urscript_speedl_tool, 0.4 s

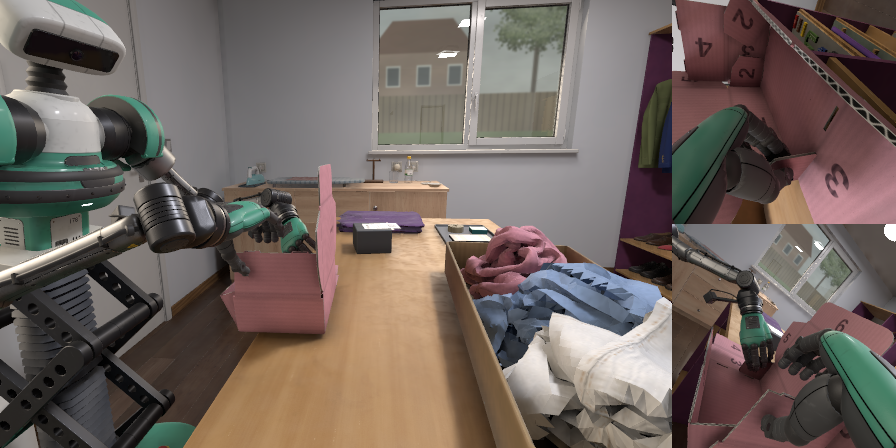R -145 177 598, 19 81 55, 27 -58 77, 56, tips 14 11 124, 21 82 125, 4 82 125, -12 82 122, -28 84 109. L -56 295 822, 64 77 -7, 11 -1 99, 0, tips 10 -40 123, 18 -51 124, 4 -52 124, -13 -52 121, -32 -50 109. Base. Camera 1131, 0 21 98, 100 1 0

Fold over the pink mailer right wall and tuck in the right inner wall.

speedl(in_tool([0.024, 0.086, 0.073, 0.12, 0.02, -0.03]), a=5) # right
rq_move(139) # right
set_thumb([0.001, 0.003, 0.003]) # right
set_index([0.000, 0.000, 0.000]) # right
set_middle([0.000, 0.000, 0.000]) # right
set_ring([0.000, 0.000, 0.000]) # right
set_little([0.000, 0.000, 0.000]) # right
speedl(in_tool([0.000, 0.000, 0.000, 0.00, 0.00, 0.00]), a=5) # left
rq_move(255) # left
set_thumb([0.000, 0.000, 0.000]) # left
set_index([0.000, 0.000, 0.000]) # left
set_middle([0.000, 0.000, 0.000]) # left
set_ring([0.000, 0.000, 0.000]) # left
set_little([0.000, 0.000, 0.000]) # left
set_base([0.000, 0.000, 0.000])
